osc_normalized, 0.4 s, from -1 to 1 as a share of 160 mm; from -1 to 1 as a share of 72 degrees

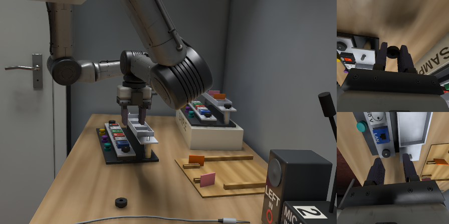R 227 67 124, 0 0 -100, 100 -2 0, 41. L 362 411 96, 0 0 -100, 100 -8 0, 25. Camera -14 -864 362, 35 91 -21, 94 -34 6

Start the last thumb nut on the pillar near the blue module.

[0.000, 0.000, 0.000, 0.000, 0.000, 0.000, 0.13, -0.386, -0.214, 0.072, -0.003, 0.000, 0.335, 0.98]
